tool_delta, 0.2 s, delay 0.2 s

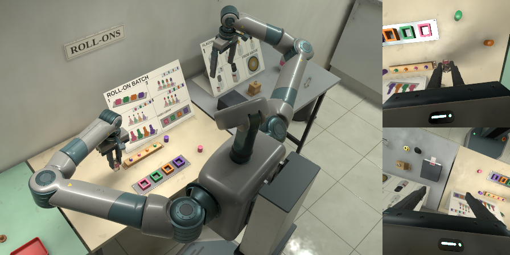R 204 1019 1352, 0 100 1, -63 1 -78, 128. L -240 1242 955, -1 100 1, -73 0 -68, 25. Base. Camera 2137, 5 72 69, 100 -6 0

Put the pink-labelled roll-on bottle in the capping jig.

R500500500 L606445502501502503476 B500500500
